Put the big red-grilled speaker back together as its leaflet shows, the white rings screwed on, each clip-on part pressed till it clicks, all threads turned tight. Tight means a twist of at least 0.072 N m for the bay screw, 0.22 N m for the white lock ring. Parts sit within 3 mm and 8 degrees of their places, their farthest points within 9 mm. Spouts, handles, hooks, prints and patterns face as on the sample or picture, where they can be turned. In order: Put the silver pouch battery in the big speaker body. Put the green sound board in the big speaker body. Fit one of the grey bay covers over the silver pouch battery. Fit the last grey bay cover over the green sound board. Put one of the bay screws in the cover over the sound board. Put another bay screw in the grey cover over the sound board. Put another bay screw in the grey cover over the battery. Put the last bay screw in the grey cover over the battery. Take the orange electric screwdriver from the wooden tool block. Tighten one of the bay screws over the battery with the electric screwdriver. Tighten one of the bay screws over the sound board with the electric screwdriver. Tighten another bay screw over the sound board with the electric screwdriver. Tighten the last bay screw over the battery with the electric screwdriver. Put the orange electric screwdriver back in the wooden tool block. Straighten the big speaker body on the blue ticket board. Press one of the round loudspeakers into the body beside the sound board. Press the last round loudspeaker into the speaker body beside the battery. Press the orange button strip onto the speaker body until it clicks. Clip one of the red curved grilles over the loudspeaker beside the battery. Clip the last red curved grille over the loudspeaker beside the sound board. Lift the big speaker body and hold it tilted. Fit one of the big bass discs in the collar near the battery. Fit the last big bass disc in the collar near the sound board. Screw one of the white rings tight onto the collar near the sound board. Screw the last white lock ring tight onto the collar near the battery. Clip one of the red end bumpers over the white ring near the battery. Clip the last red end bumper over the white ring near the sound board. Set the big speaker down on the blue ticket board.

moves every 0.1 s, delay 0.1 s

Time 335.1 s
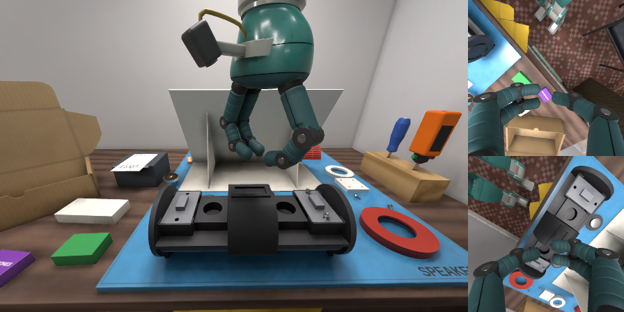C523 R510520299500600500443500582015t500483629i512515630m488516630e585463297 L429518276500600501433500426015t500517629i512485631m488485631e371460229 E491523

R510500504500519500500
R514500505500528500500
R518500506500533500500
R520500507500536499500
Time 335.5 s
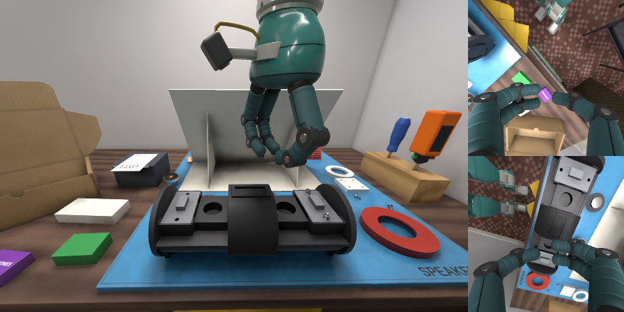C523 R515520301500600500471500596015t500483629i512515630m488516630e589463295 L429518276500600501433500426015t500517629i512485631m488485631e371460229 E491523

R520500507500537499500
R520501507501537499500
R519501507501537500500
R519502507500538500500
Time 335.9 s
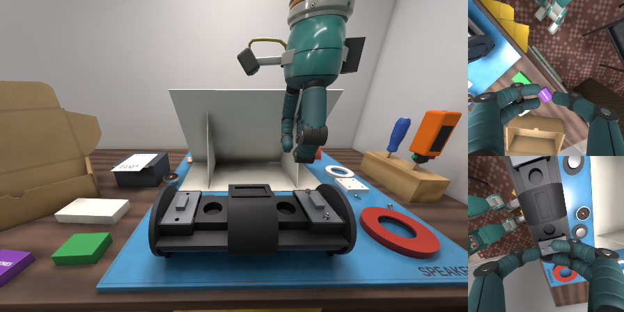C523 R525520304500600500534500594015t500483629i512515630m488516630e599462291 L429518276500600501433500426015t500517629i512485631m488485631e371460229 E491523

R519503507500538500500e515496491
R519505507500538499500e515496491
R519506507500537499500e514498492
R518507507500537500500
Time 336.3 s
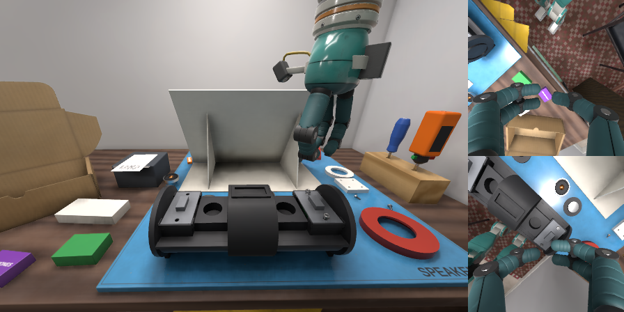C523 R534522307500600500580500560015t500483629i512515630m488516630e605461287 L429518276500600501433500426015t500517629i512485631m488485631e371460229 E491523

R518508506500537500500
R518508506501538499500
R518510506500538499500
R517510507500537499500
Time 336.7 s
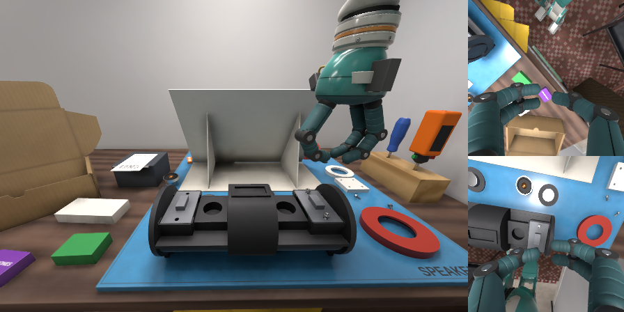C523 R542526310500600500600500507015t500483629i512515630m488516630e611462283 L429517276500600501433500426015t500517629i512485631m488485631e371460229 E491523

R518511507500537499500
R517511506501538500500
R517510506501538500500
R517510506500537499500e508499493
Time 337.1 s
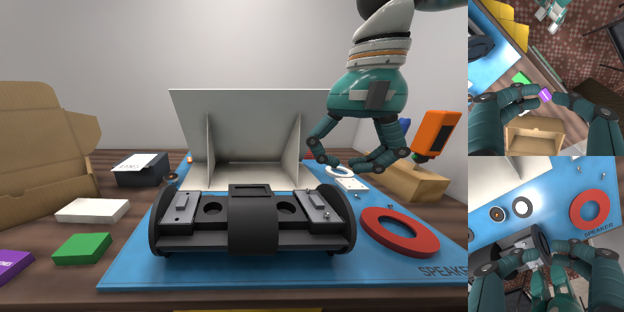C523 R549530313500600500587500452015t500483629i512515630m488516630e616463280 L429518276500600501433500426015t500517629i512485631m488485631e371460229 E491523

R518510507500537499500e508498493
R518510507500538500500
R518511506500538500500
R517510506501537499500
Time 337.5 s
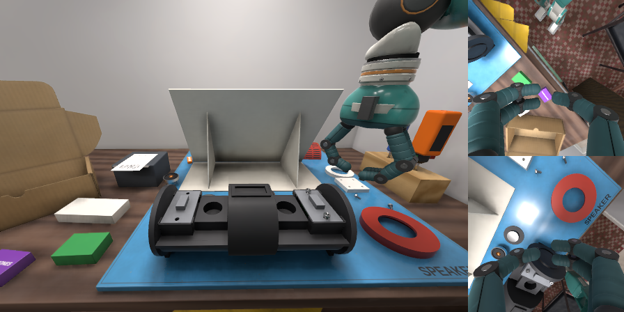C523 R557535316500600499547500412015t500483629i512515630m488516630e619463276 L429517276500600501433500426015t500517629i512485631m488485631e371460229 E491523

R517510506500537499500
R517510507500538500500
R517511507500538500500
R518510506500537499500
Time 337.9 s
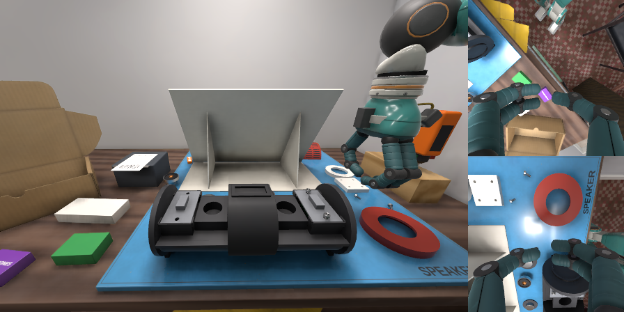C523 R565540319500600499491499400015t500483629i512515630m488516630e622465274 L429517276500600501433500426015t500517629i512485631m488485631e371460229 E491523

R518510506500537499500
R517510506501538499500e504499495
R517511506501538500500
R517510507500537500500
